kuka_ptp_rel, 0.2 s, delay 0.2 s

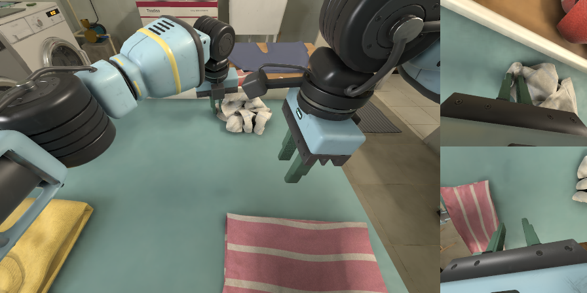R joints 146 37 -89 120 -69 90 -7, 417 -116 903, 0 5 -100, 100 1 0, 36. L joints 127 -3 -84 42 80 -86 54, 698 9 814, 18 -3 -98, 16 -99 6, 12. Torso joints 250. Base. Head 0 48. Camera 239 0 1148, 67 0 -74, 0 -100 0

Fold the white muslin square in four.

L: PTP_REL {A1 -0.01, A2 -0.02, A3 0.08, A4 0.18, A5 -0.02, A6 0.00, A7 0.14}
L: GRIP(0.0)
